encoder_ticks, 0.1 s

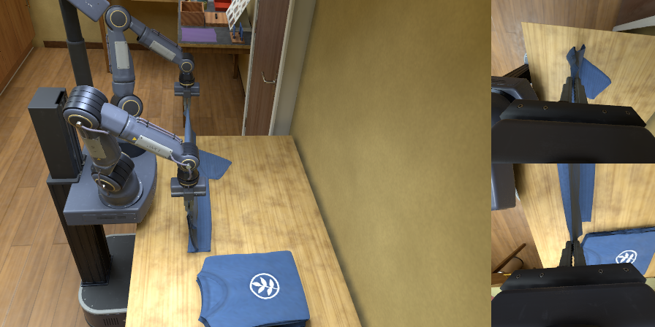R joints 23 -2 12 124 -24 55 -88, 310 -305 250, 0 0 -100, 100 0 0, 3. L joints 24 -2 11 123 -24 56 -90, 310 315 251, 0 0 -100, 100 0 0, 4. Torso joints 580. Base. Camera 309 -1176 1206, 15 74 -65, 99 -13 9
2307,2028,2180,3463,1778,2678,1044,3,2325,2029,2177,3452,1780,2684,1025,4,580,0,0,2048

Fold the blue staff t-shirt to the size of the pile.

2306,2001,2178,3470,1789,2696,1032,1,2325,2004,2174,3460,1789,2699,1012,6,580,0,0,2048
